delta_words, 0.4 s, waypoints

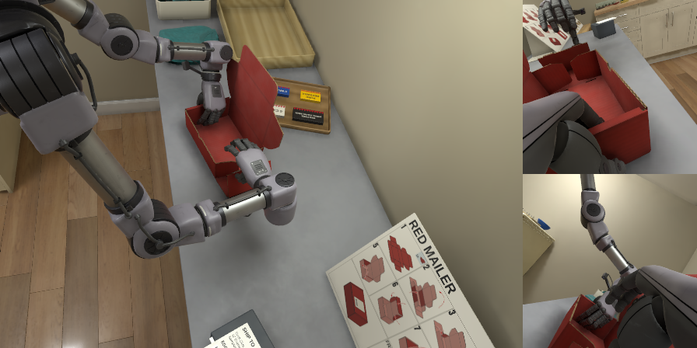R 34 870 672, -33 72 61, -34 -69 64, 68, tips 16 7 125, 24 90 126, 5 89 125, -15 93 122, -37 88 109. L -84 967 913, -31 94 -13, -46 -3 89, 4, tips 16 -31 125, 21 -50 125, 5 -51 123, -11 -51 118, -29 -50 109. Base. Camera 986, 10 80 59, 99 -12 0

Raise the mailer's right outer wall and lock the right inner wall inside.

R right 6 down 13 near 8 tipnear 7 tipright 3 close 10t499502500i500493500m500492500r500493500l502491501 L left 8 down 9 near 2 tipnear 1 tipleft 1 close 4t501479492i499509496m500502499r500496503l500501500 B500500500
